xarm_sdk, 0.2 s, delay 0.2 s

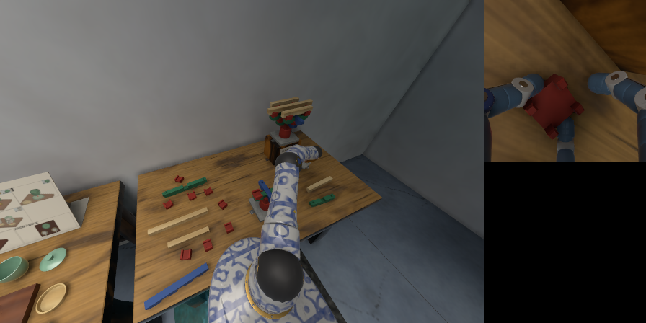R 552 -525 23, 47 -16 -87, 16 -95 26, 48, tips 0 -31 147, 28 16 147, -28 17 147. Base. Head -24 45. Camera 14 118 803, 65 -29 -70, -41 -91 0
arm.set_servo_cartesian([552.0, -524.7, 23.3, 163.6, -24.8, 16.3])
arm.set_gripper_position(286)
arm.move_thumb(0.0, -30.8, 146.8)
arm.move_index(27.8, 16.1, 146.6)
arm.move_middle(-28.0, 16.7, 147.1)
base.move(0.0, 0.0, 0.0)
head.move(-24.2, 44.8)

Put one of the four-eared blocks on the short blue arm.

arm.set_servo_cartesian([552.0, -525.0, 22.8, 163.5, -24.8, 16.3])
arm.set_gripper_position(154)
arm.move_thumb(0.0, -24.2, 144.3)
arm.move_index(20.3, 11.8, 144.4)
arm.move_middle(-19.9, 10.4, 143.9)
